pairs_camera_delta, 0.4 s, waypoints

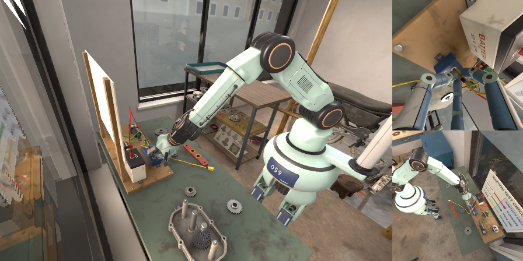R -178 103 806, -61 45 65, -64 -76 -7, 10, tips 0 -7 144, 15 8 146, -13 7 145. Base. Camera 613, 9 -83 -55

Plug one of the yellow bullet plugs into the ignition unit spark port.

position x=-6 y=-10 z=-2 rotation rx=-0.1 ry=+0.0 rz=+0.0 grip=+4 thumb thumb_x=+0 thumb_y=-7 thumb_z=+0 index index_x=-1 index_y=-1 index_z=+0 middle middle_x=+0 middle_y=+0 middle_z=+0
